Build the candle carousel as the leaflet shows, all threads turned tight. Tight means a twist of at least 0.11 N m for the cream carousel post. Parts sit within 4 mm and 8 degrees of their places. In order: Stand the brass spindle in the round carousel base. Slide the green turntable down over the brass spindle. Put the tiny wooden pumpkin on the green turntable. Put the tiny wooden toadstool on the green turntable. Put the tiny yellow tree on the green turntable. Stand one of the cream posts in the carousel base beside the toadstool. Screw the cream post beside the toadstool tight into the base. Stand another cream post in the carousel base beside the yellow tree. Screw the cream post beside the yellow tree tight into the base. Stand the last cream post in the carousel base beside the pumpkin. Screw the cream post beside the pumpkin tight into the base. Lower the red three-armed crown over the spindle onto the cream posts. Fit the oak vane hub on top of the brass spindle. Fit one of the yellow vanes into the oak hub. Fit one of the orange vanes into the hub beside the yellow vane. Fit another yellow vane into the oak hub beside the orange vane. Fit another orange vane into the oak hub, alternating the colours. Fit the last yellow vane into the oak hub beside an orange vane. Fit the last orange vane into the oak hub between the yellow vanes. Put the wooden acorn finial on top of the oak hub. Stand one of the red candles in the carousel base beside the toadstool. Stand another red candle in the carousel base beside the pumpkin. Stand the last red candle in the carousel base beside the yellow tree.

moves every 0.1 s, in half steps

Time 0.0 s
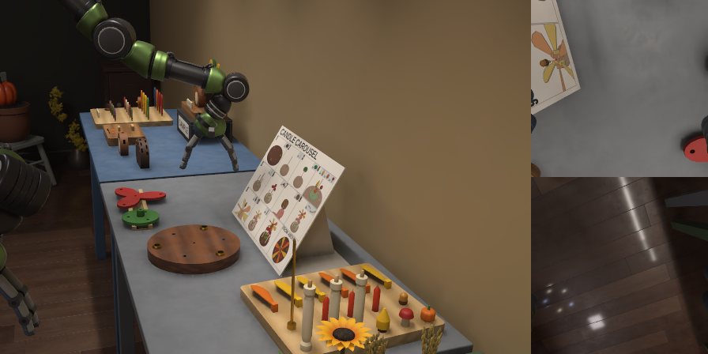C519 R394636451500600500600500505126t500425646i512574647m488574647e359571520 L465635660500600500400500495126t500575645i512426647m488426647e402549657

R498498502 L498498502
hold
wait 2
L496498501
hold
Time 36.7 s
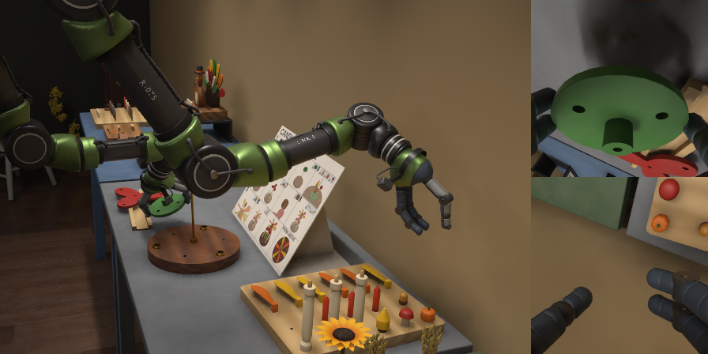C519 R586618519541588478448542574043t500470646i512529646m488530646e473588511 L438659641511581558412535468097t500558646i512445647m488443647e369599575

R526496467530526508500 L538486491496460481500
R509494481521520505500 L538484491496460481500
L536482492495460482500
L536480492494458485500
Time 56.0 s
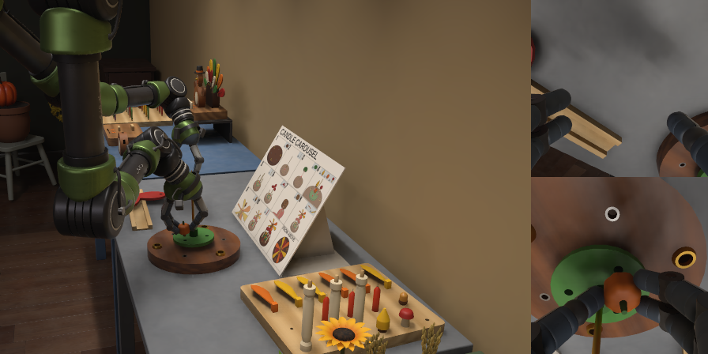C519 R455654592499597524400501492021t500481645i512519647m488519646e427604492 L446644667494599488578497438075t500547645i512454647m488455647e384576616

hold
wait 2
R502502499501500504500
R504504499501500509500
R504508499
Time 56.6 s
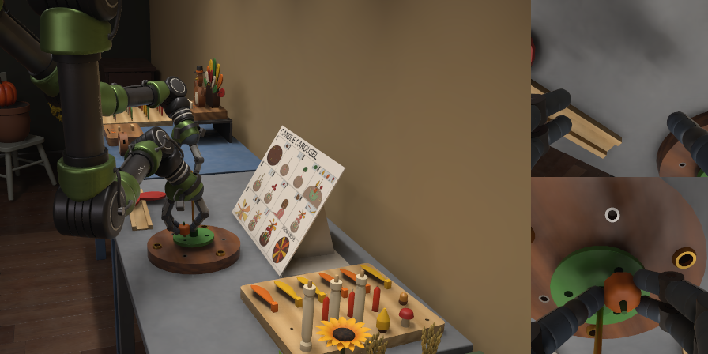C519 R456654592497597525400499492021t500481645i512519647m488519646e427604492 L446644667494599488578497438075t500547645i512454647m488455647e384576616

R503510500
R500510500
R499510498
R499510498
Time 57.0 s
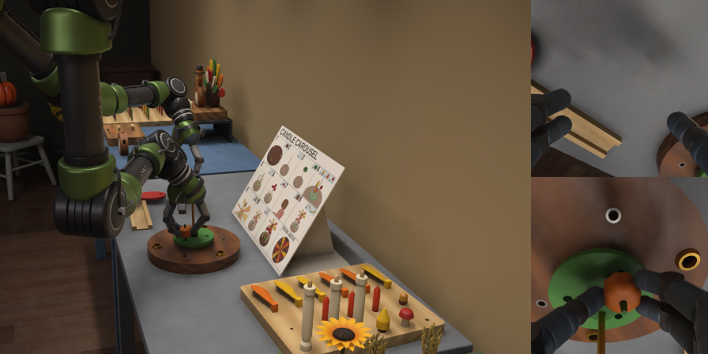C519 R456656593495597525400497492021t500481645i512519647m488519646e427604492 L446644667494599488578497438075t500547645i512454647m488455647e384576616

R500510497
R500510497
R499498498
hold
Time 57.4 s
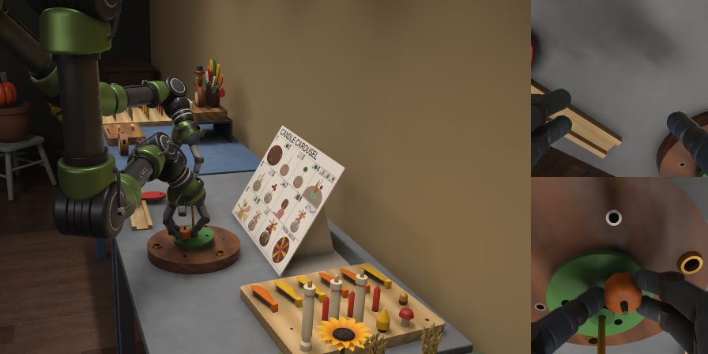C519 R456657593495597525400497492021t500481645i512520647m488519646e427604492 L446644667494599488578497438075t500547645i512454647m488455647e384576616

R499498498
Rt500505499m500495498
hold
hold
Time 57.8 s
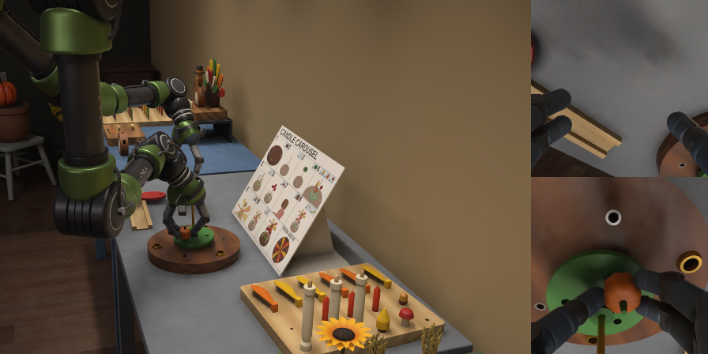C519 R456657593495597525400497492021t500481645i512519647m488519646e427604492 L446644667494599488578497438075t500547645i512454647m488455647e384576616

R499492498
R499486498
R499482498
R499482498
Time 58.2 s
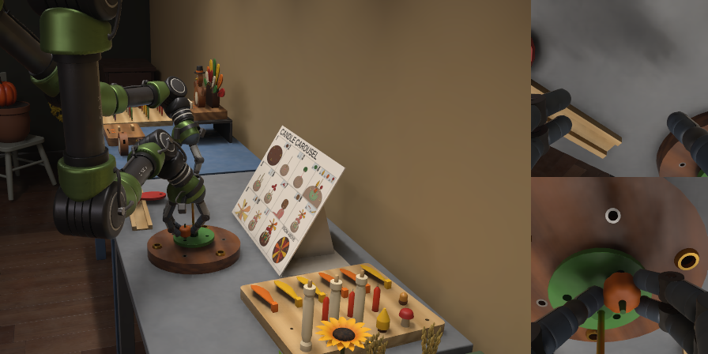C519 R456655593495597525400497492021t500481645i512519647m488518646e427604492 L446644667494599488578497438075t500547645i512454647m488455647e384576616

hold
R499492498
hold
hold
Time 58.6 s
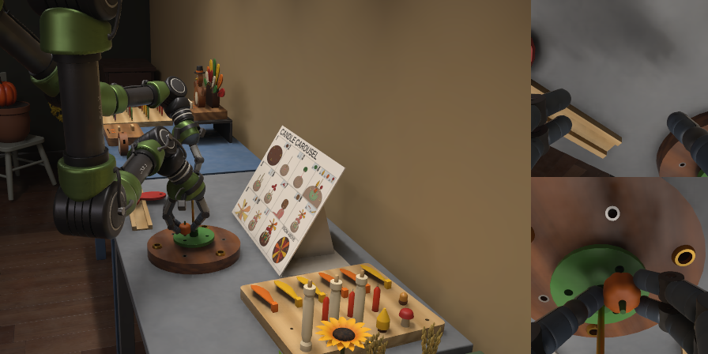C519 R456654593495597525400497492021t500481645i512519647m488518646e427604492 L446644667494599488578497438075t500547645i512454647m488455647e384576616

hold
R499500498497500500500
R499504498492500496500
R497508500491500494500
R497510500
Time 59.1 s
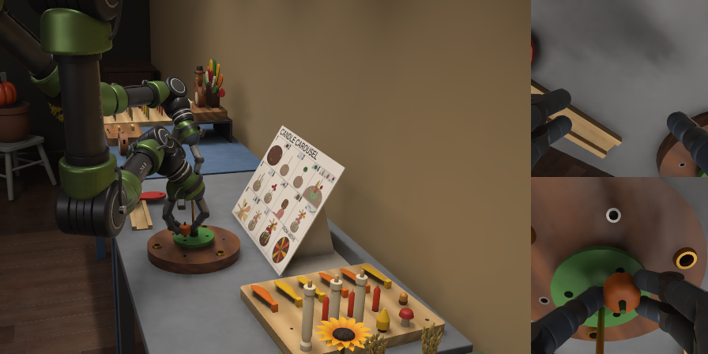C519 R456655593497598522400499492021t500481645i512519647m488518646e427604493 L446644667494599488578497438075t500547645i512454647m488455647e384576616

R499510498
R500510497
R500510497
R499510498
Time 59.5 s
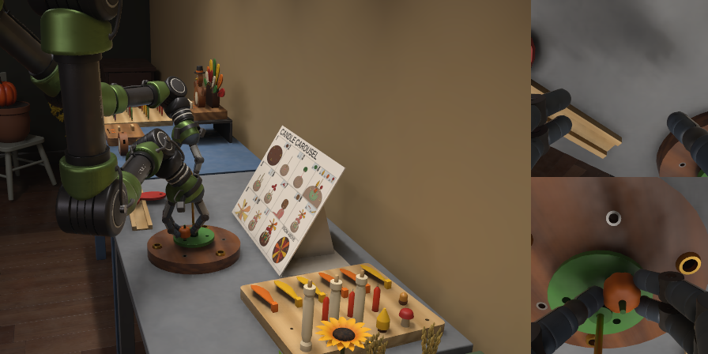C519 R456657593498598521400500492021t500481645i512519647m488518646e427604494 L446644667494599488578497438075t500547645i512454647m488455647e384576616

R499510498
R500512500
hold
hold
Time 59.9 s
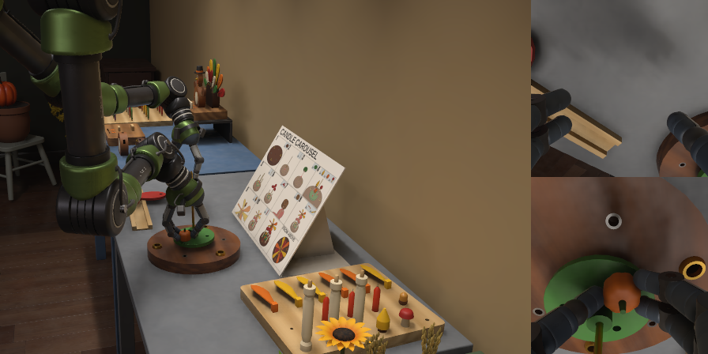C519 R456659593498598520400500492021t500481645i512519647m488518646e427604494 L446644667494599488578497438075t500547645i512454647m488455647e384576616

R499500498
hold
hold
hold
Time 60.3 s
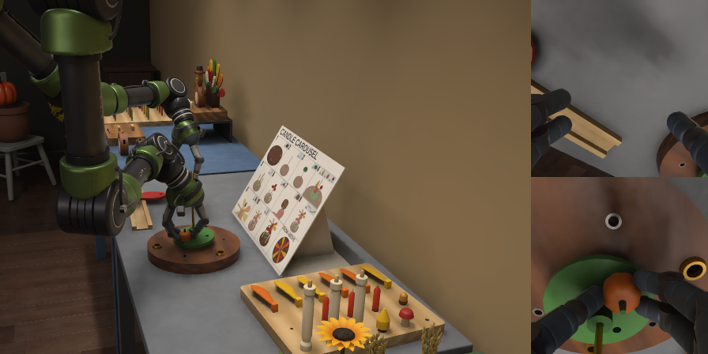C519 R456659593498598521400500492021t500481645i512519647m488518646e427604494 L446644667494599488578497438075t500547645i512454647m488455647e384576616

Rt500504499i500496499m500497500
Rt500501500i500499500m500499500
Rt500499500i500501500m500501500
Rt500498500i500502500m500502500
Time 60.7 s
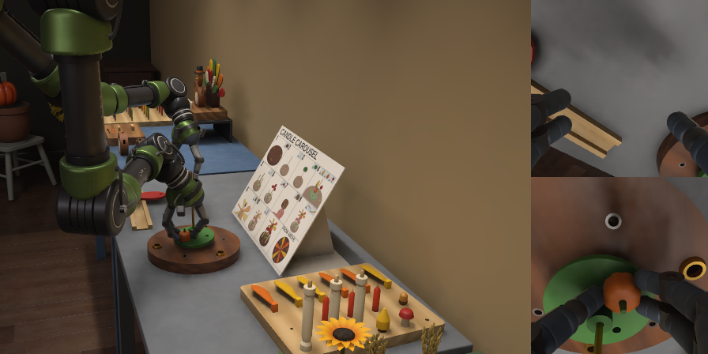C519 R456659593498598521400500492022t500480646i512520647m488519646e427604494 L446644667494599488578497438075t500547645i512454647m488455647e384576616

Rt500497500i500503500m500503500
Rt500495500i500504500m500504500
Rt500494500i500506500m500506500
Rt500495500
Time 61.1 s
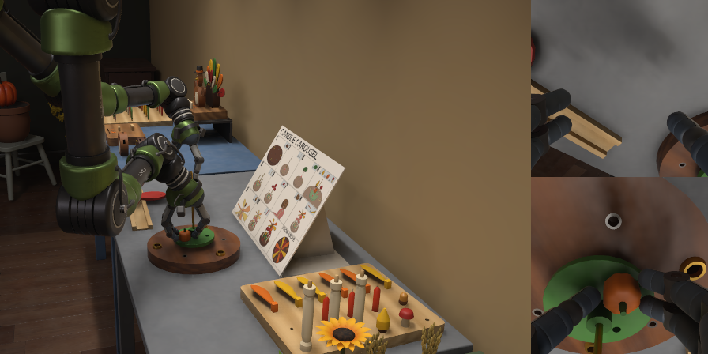C519 R456659593498598521400500492031t500475646i512524647m488523646e427604494 L446644667494599488578497438075t500547645i512454647m488455647e384576616

hold
hold
R500496497
R501480494
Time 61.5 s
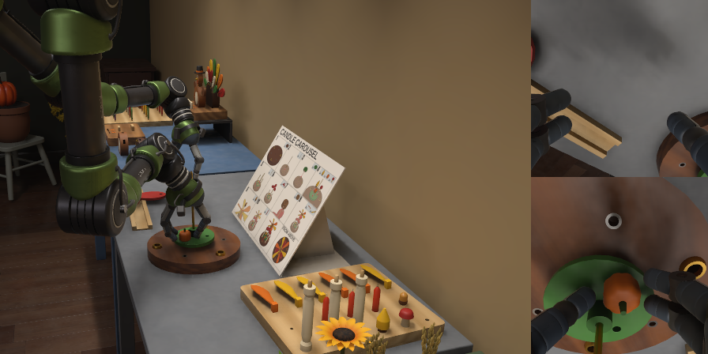C519 R456659593498598521400500492037t500472646i512527647m488527646e427604494 L446644667494599488578497438075t500547645i512454647m488455647e384576616

R500464490t500497500i500502500m500503500
R501452487
R506450484499502498500
R526456477497506500500
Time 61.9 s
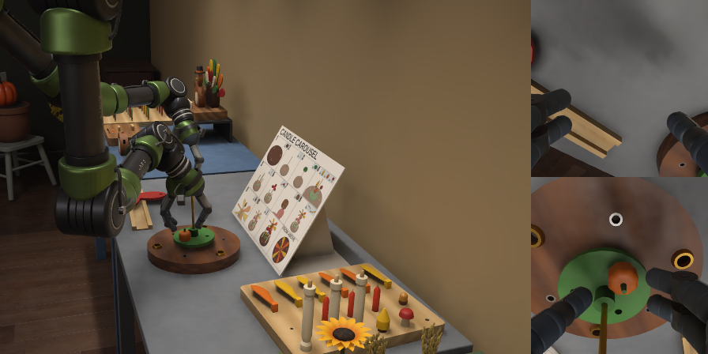C519 R456651591498598521400500492042t500470646i512529647m488529646e427604493 L446644667494599488578497438075t500547645i512454647m488455647e384576616

R552468466496512501500
R578480455493520500500
R597490447491524501500
R605496441490526500500
